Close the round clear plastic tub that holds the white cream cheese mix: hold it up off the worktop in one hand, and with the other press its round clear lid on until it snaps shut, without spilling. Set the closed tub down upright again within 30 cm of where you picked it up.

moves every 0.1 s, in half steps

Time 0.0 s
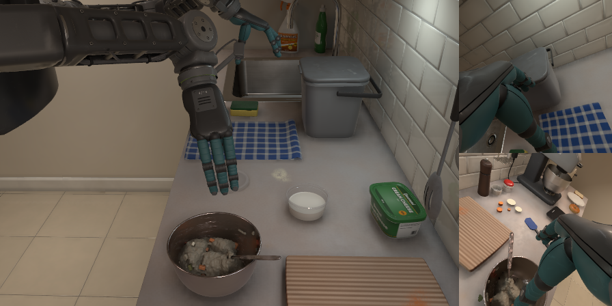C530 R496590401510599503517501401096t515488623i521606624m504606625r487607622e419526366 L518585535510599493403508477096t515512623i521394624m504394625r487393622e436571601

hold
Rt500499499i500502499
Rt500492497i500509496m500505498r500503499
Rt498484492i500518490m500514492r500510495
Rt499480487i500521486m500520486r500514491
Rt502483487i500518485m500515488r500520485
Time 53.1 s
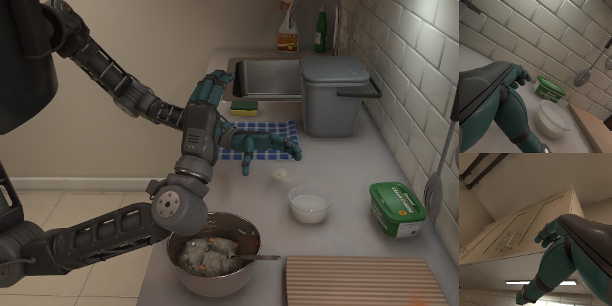C530 R495573429546495588491400498088t515495625i521598625m504598625r487598622e396632395 L524632469536531412407519469096t515525616i521382617m504381618r488381614e418627566

done
